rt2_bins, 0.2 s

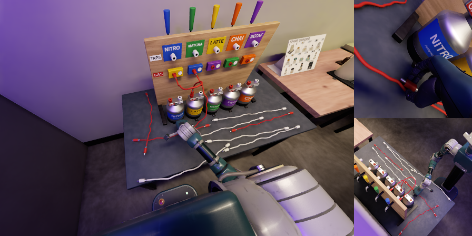R 461 -151 17, -1 -14 -99, 100 0 -1, 18, tips 15 31 124, 23 64 125, 6 64 125, -10 40 66, -21 39 59. Base. Head -16 56. Camera 119 -23 720, 54 -15 -83, -28 -96 0

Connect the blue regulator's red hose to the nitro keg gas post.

0 128 128 128 128 128 128 190 128 127 128 128 128 128 128 128 128 128 128 128 128 128 128 128 128 128 128 128
